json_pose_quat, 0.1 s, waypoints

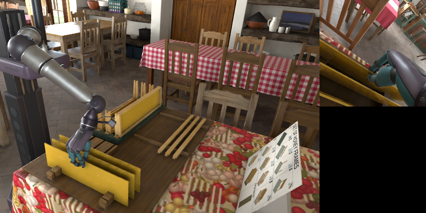R 631 -266 878, 0 0 -100, 0 -100 0, 0, tips 15 38 125, 24 52 126, 6 53 126, -10 40 66, -21 39 60. Base. Camera 1234 -802 1526, -41 79 -45, 87 48 5
{"arm": {"position": [0.631, -0.266, 0.878], "rotation": [0.001, 1.000, 0.001, -0.001], "gripper": 0.000, "thumb": [0.015, 0.038, 0.125], "index": [0.024, 0.052, 0.126], "middle": [0.006, 0.053, 0.126], "ring": [-0.010, 0.040, 0.066], "little": [-0.021, 0.039, 0.060]}, "base": [0.000, 0.000, 0.000]}

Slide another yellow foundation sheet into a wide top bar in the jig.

{"arm": {"position": [0.631, -0.266, 0.902], "rotation": [0.001, 1.000, 0.002, -0.001], "thumb": [0.017, 0.052, 0.119], "index": [0.022, 0.046, 0.124], "middle": [0.006, 0.049, 0.122], "ring": [-0.010, 0.040, 0.063], "little": [-0.021, 0.039, 0.057]}}
